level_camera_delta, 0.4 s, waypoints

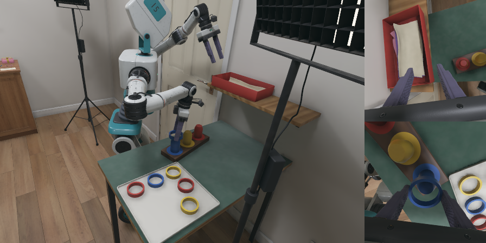R 12 588 933, -17 99 -1, 8 0 -100, 73. L 215 233 1188, 46 88 -14, -73 28 -63, 55. Base. Camera 723, 4 48 88, 100 -8 0

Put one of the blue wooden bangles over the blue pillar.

R500536499500499500492 B500500500
